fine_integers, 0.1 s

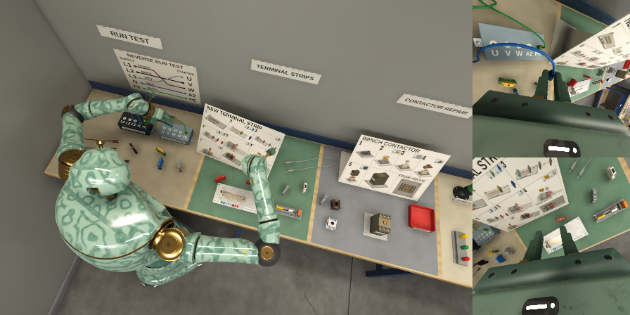R 490 -293 314, 36 13 -93, 3 -99 -13, 34. L 474 194 219, 35 -43 -83, 16 -85 51, 13. Base. Camera 44 -457 1415, 36 21 -91, 58 -82 4
48958,-29268,31358,-29595,-117,-5479,3396,47379,19402,21918,25845,3370,4212,1254,0,0,0

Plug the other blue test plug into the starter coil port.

48917,-29273,31369,-29588,-119,-5474,3396,49320,18485,22629,26300,89,6706,12,7,-5,-1
